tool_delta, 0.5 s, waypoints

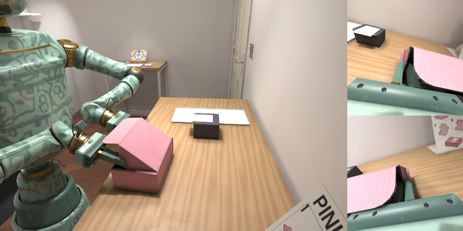R -164 376 530, 93 32 -19, -21 2 -98, 2. L -132 380 716, 92 34 -19, -19 -2 -98, 12. Base. Camera 474, -1 40 92, 100 3 0

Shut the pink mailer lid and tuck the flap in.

R497499501501497499498 L524485442498477518520 B500500500
